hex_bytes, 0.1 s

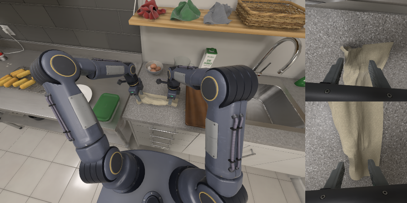R 118 588 445, 0 100 0, 19 0 98, 46. L -83 589 474, 23 97 -4, 19 0 98, 49. Base. Head 11 54. Camera 637, 0 81 59, 100 0 0

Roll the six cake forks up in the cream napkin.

7E58077D68008008009E18108177DA80483E7FD967800800800800800
